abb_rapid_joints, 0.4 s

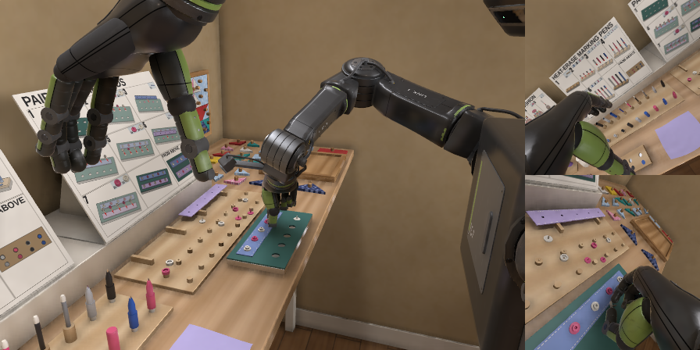R joints 110 29 -115 109 -99 101 -35, 460 -191 33, 1 0 -100, 34 -94 0, 2, tips 17 34 106, 18 58 108, 6 43 69, -10 41 61, -22 40 55. L joints -4 133 33 103 119 -70 34, 424 285 327, 0 0 -100, -100 0 0, 96, tips 15 12 123, 21 -106 124, 4 -106 125, -13 -107 122, -28 -104 102. Torso joints 330. Base. Camera 214 566 435, 31 -89 -34, -94 -33 0
T_ROB_R: MoveAbsJ [110.4,29.4,-115.0,109.0,-99.0,101.3,-34.9], vmax, fine, tool0;
T_ROB_R: g_MoveTo 1.8;
T_ROB_R: Set_thumb [17.4,33.9,105.6];
T_ROB_R: Set_index [18.3,58.0,108.2];
T_ROB_R: Set_middle [6.5,43.5,68.5];
T_ROB_R: Set_ring [-10.0,41.2,61.1];
T_ROB_R: Set_little [-21.6,40.3,55.3];
T_ROB_L: MoveAbsJ [-3.7,133.4,33.5,102.6,119.2,-69.7,34.3], vmax, fine, tool0;
T_ROB_L: g_MoveTo 96.0;
T_ROB_L: Set_thumb [15.0,12.0,123.1];
T_ROB_L: Set_index [21.1,-105.7,124.2];
T_ROB_L: Set_middle [4.0,-106.2,125.3];
T_ROB_L: Set_ring [-12.5,-106.9,121.5];
T_ROB_L: Set_little [-28.1,-104.4,102.2];
Set_torso [330.5];
Set_base [0.0,0.0,0.0];

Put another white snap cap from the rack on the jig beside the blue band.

T_ROB_R: MoveAbsJ [110.6,31.2,-114.9,119.0,-100.2,101.2,-31.7], vmax, fine, tool0;
T_ROB_R: g_MoveTo 0.0;
T_ROB_R: Set_thumb [17.4,34.8,105.1];
T_ROB_R: Set_index [18.3,55.6,107.0];
T_ROB_R: Set_middle [6.4,43.5,68.7];
T_ROB_R: Set_ring [-10.1,41.4,61.1];
T_ROB_R: Set_little [-21.3,40.3,55.2];
Set_base [0.0,-0.1,0.0];
